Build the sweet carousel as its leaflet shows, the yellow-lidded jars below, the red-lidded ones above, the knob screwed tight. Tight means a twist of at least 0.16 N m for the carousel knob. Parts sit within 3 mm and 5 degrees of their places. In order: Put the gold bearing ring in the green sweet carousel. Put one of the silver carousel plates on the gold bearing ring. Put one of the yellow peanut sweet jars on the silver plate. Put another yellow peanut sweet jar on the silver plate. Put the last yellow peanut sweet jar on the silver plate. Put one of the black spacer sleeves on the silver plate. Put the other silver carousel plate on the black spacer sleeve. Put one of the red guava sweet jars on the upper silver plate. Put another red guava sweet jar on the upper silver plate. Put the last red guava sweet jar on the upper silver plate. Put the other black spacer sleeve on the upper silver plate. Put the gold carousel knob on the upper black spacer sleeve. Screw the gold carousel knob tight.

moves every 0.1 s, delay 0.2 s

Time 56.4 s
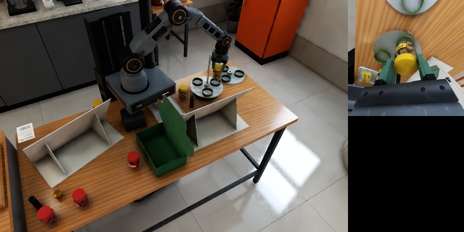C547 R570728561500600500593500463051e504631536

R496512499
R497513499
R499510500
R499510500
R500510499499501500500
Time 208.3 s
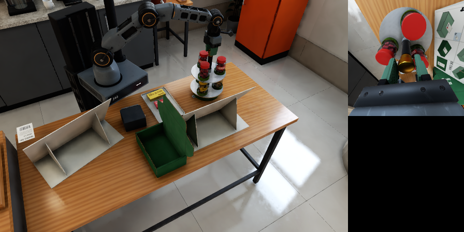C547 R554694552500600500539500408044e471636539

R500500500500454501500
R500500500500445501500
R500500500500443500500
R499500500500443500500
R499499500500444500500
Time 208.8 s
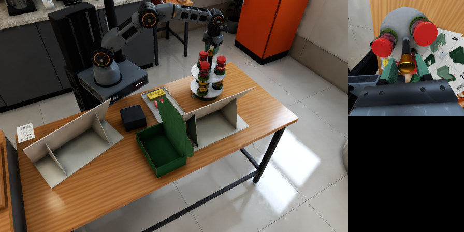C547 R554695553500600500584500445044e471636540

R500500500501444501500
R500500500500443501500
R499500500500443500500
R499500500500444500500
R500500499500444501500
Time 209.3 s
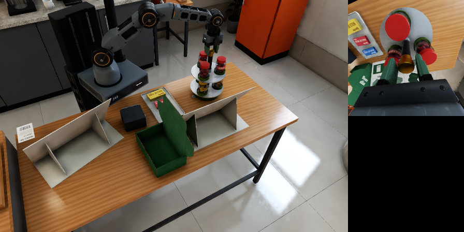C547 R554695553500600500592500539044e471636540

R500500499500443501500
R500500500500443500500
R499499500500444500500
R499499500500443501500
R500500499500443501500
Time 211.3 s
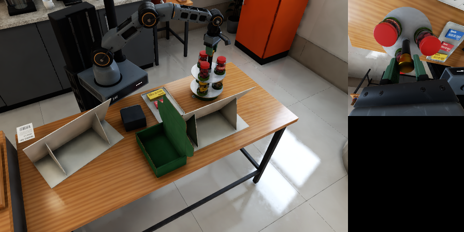C547 R554694552500600500440500420035e471636539

R500500500500546500500
R500500499500555500500
R500500499500557500500
R499500499499557500500
R499500499499557500500
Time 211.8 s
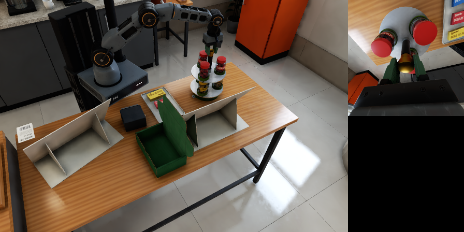C547 R554695552500600500403500476035e471636539

R499500500499557500500
R499500500500557499500
R498500500499557499500
R498500500499557500500
R498500500499557500500
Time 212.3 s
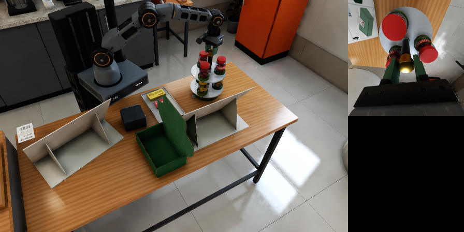C547 R554695552500600501435500576035e471636539

R498500500499556500500
R498500501499556500500
R498499501499557500500
R498499501499557500500
R499499501499557500500
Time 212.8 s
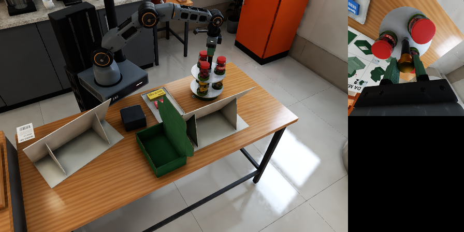C547 R554695552501600501537499593035e471635539

R499499501499557501500
R499499501500557501500
R499499502500557500500
R500499502500557500500
R500499502500556500500
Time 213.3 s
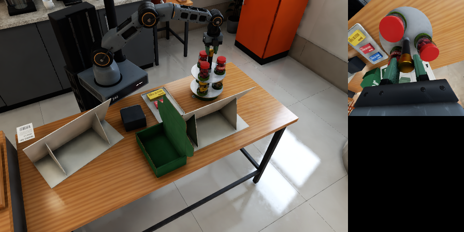C547 R554695552501600500600499509035e471635539

R500499501500556500500
R500499501500557500500
R500499501500553500500
R501499501500533500500
hold
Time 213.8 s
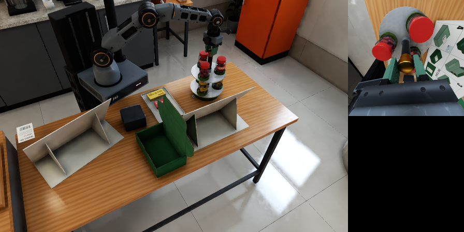C547 R554695552500600500555500416035e471636539

R501499501500502499500
hold
hold
R501499501500499500510
R501499501500499500508
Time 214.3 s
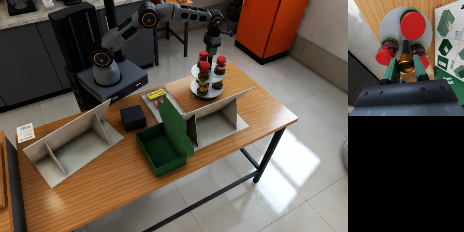C547 R554695552500600500537500407035e471636539

hold
hold
hold
hold
R499500500500496500500
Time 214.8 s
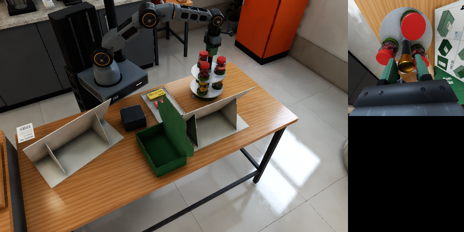C547 R555694552500600500537500407043e471636539

R499500500500476500500
R500500500500455500500
R500500500500446500500
R500500500500445500500
R500499500501445500500
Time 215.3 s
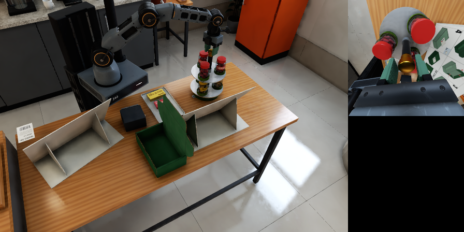C547 R554695553500600500575500434043e471636540

R499499500501444501500
R499500500500444501500
R500500500500445500500
R500500500500444500500
R499500499500444500500
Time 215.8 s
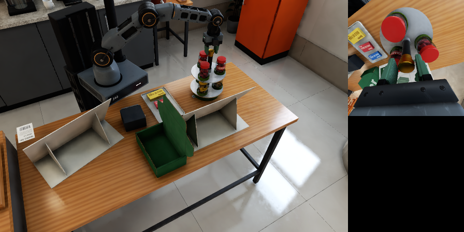C547 R554694553500600500597500524043e471636540

R499500500500444500500
R500500500500445501500
R500500500500445501500
R500500499500444500500
R500499499500444500500
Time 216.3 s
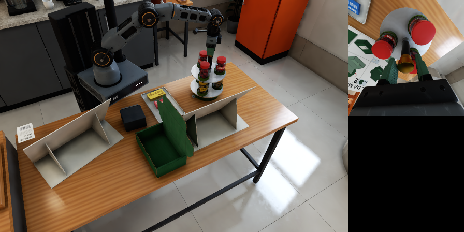C547 R554695553500600500515500599043e471635540

R500499499500445501500
R500500500500444501500
R500500500500444500500
R500500500500445500500
R500500500500445500500
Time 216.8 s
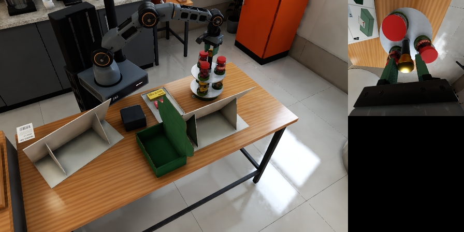C547 R554695552500600500420500560043e471636539

R500500500500444501500
R500500499500448501484
R500500499500468500500
R500500500
hold
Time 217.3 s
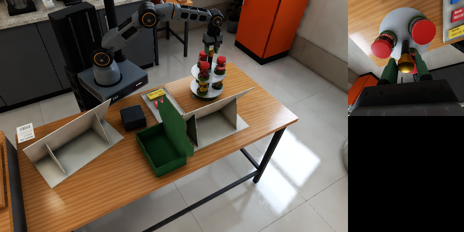C547 R554695552500600500406500466043e471636539

hold
R499500500500500500500
R499500500500504500500
R499500500500524500500
R499500500500545500500
R499500500500554500500
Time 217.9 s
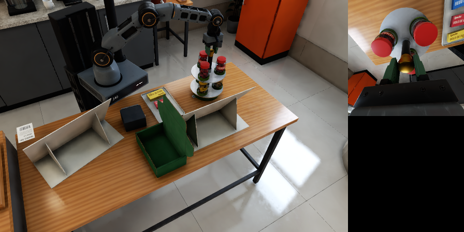C547 R554695552500600500406500465035e471635539

R499499500500556499500
R499499500500557499500
R499499500500557499500
R499499501500556499500
R499499501499556499500
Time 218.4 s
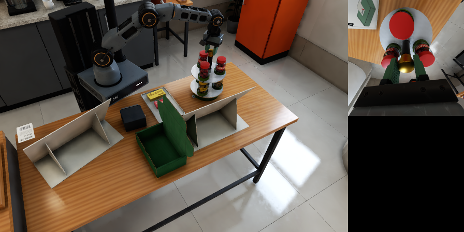C547 R554695552500600500418500558035e471636539

R499499501499557500500
R499499501499557500500
R499499501499557499500
R499499501499556500500
R499499501499556500500
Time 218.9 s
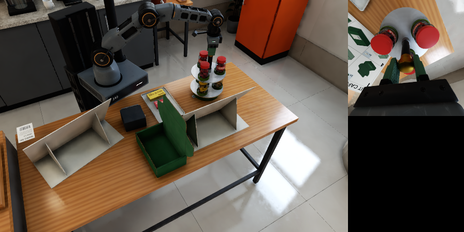C547 R554695552500600501501499600035e471636539

R499499501499557500500
R499499501500557500500
R499499501500556500500
R500499501500556500500
R500499501500556500500
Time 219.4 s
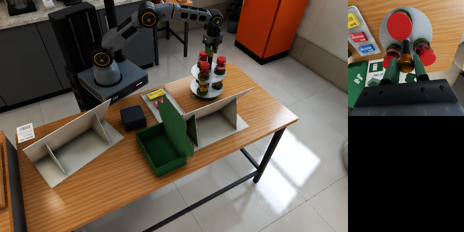C547 R554695552501600500593499536035e470635539

R500499501500556500500
R500499501500556500500
R500499501500556500500
R500499501500552499500
R500499501500533499500
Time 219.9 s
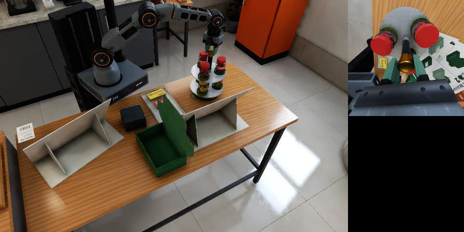C547 R554695552500600500576500435035e471636540

hold
R500499501500502500500
hold
hold
R500499501500500500510
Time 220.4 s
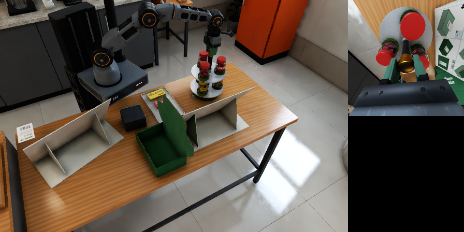C547 R554695552500600500535500406035e471636539

R500499501500500500508
hold
hold
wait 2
R500500499500496500500
R500500500500476500500
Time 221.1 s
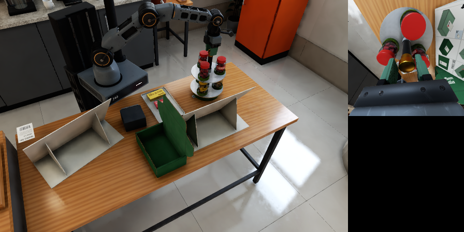C547 R554695553500600500535500406043e471636540

R500500500500455500500
R499500500500446500500
R499499500500444500500
R500499500500445500500
R500500500500445501500
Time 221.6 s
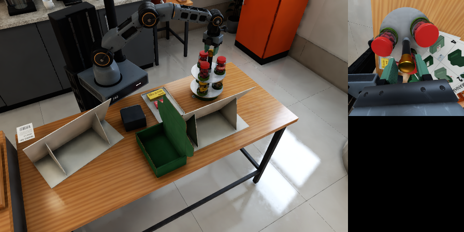C547 R554695553500600500587500450043e471636540

R499500500500444501500
R499500500500444500500
R500500500500445500500
R500500500500445501500
R500500500500445501500
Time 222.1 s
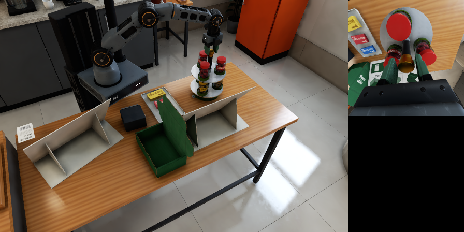C547 R554695553501600500585500552043e470635540

R499499499501444500500
R499499499501444500500
R500500499500445501500
R500501500499445501500
R500500500500444500500
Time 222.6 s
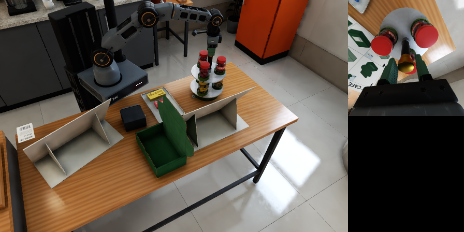C547 R554694552501600500506499600043e470635539

R500499500500444500500
R500500499500445500500
R500500500500445500500
R500499499500445501500
R500500499500444501500
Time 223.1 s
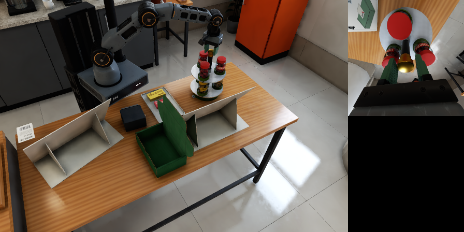C547 R554695552500600500410500544043e470635539

R501501500500448500493
R500500500500468500500
R500499500500490500493
R500499500500499500500
R500500500500500500493
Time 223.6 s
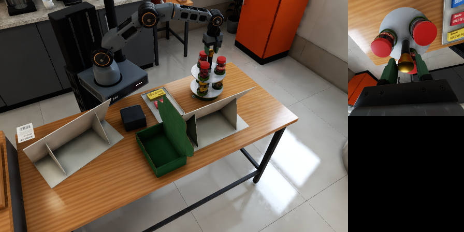C547 R554695552500600500407500464042e471636539

hold
R499500500500504500500
R499500500500523500493
R499500500500542500500
R499500500500551500500
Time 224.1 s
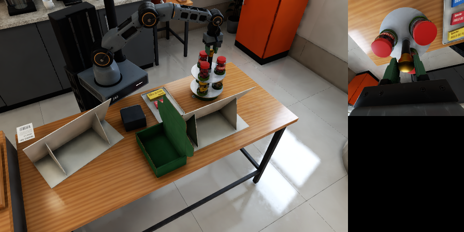C547 R554694552500600500404500471035e471635539

R499500500500553499500
R499500500500553499500
R499500500500553499500
R499500500499554499500
R499500500499553500500
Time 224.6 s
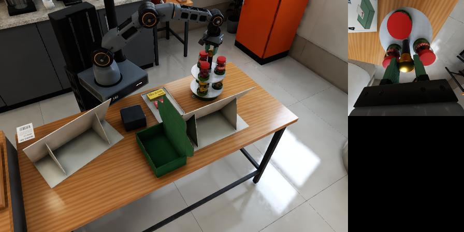C547 R554695552500600500416500554035e471636539

R499500500499553500500
R499500501499553500500
R499500501499553500500
R499500501499553500500
R499500501499553500500
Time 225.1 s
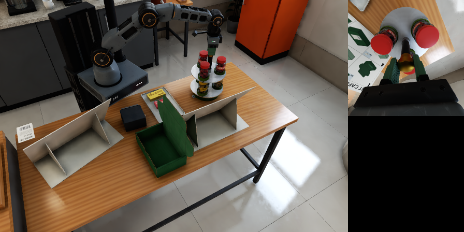C547 R554695552500600501502499600035e471636539

R499500501499553500500
R499500501499553500500
R499500501499553500500
R499499501500553500500
R500499501500552500500
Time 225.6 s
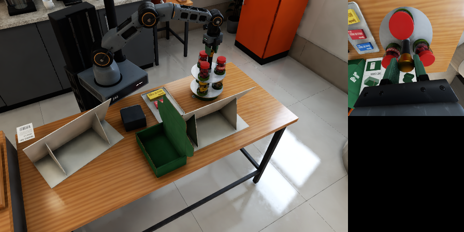C547 R554695552501600500586499551035e471635539

R500499501500543500500
R500499501500533500500
R500499501500530500500
R500499501500529500500
R500499501500529500500
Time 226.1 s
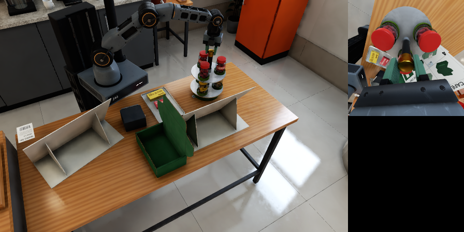C547 R554695552500600500595500468035e471636539

R500499501500528499500
R500499501500517499500
R499499500500507500500
hold
hold
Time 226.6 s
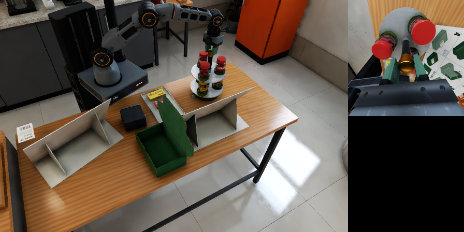C547 R555695552500600500570500429035e471636540

R499499500500501500515
hold
hold
hold
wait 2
R500499500
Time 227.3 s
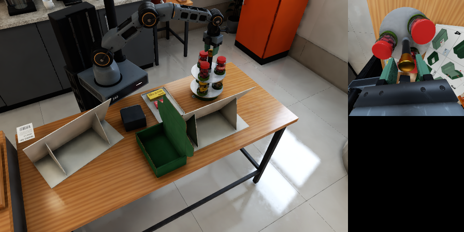C547 R554694552500600500569499428049e471636540

R500491500
R499483500500500500530
R494478499
R488476498
R479477497
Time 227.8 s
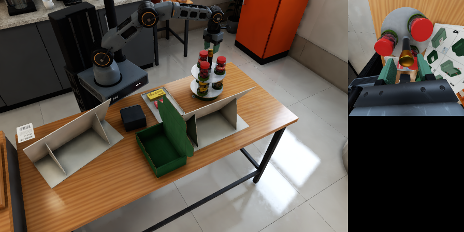C547 R554689552500600500569500428052e470635540

R471479495
R464480494500500501500
R461480494
R459482494
R460485494
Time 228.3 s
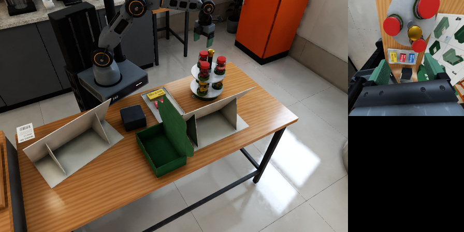C547 R539677550500600500569500428080e457621538

R468490495
R479494497
R490497499
hold
hold
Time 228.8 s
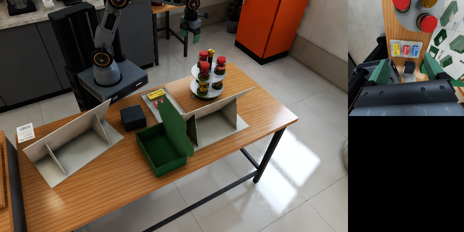C547 R523671548500600500569500428080e440610535

hold
hold
hold
hold
hold
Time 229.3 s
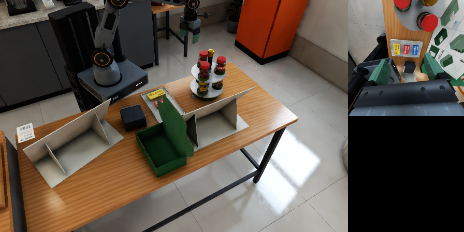C547 R522671548500600500569500428080e439610535

hold
hold
hold
hold
hold
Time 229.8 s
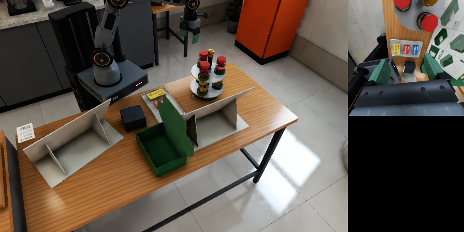C547 R522671548500600500569500428080e439610535

done
